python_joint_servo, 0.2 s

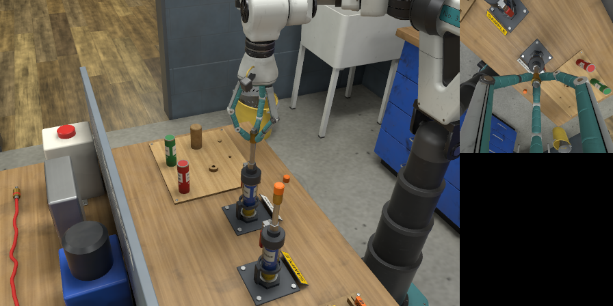R joints 82 43 -75 126 90 -102 155, 468 -113 254, 0 0 -100, 30 -95 0, 11, tips 0 -13 198, 10 6 198, -10 6 199. Torso joints 471. Base. Camera 842 607 804, -32 -73 -60, -92 38 2
arm.servo_j([1.425, 0.748, -1.303, 2.203, 1.578, -1.773, 2.708])
arm.gripper.move(0.011)
arm.move_thumb(0.000, -0.013, 0.198)
arm.move_index(0.010, 0.006, 0.198)
arm.move_middle(-0.010, 0.006, 0.199)
torso.move(0.471)
base.move(0.000, 0.000, 0.000)

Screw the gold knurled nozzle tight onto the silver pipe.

arm.servo_j([1.423, 0.748, -1.301, 2.201, 1.578, -1.773, 2.872])
arm.gripper.move(0.000)
arm.move_thumb(0.000, -0.008, 0.197)
arm.move_index(0.003, 0.003, 0.196)
arm.move_middle(-0.004, 0.002, 0.197)
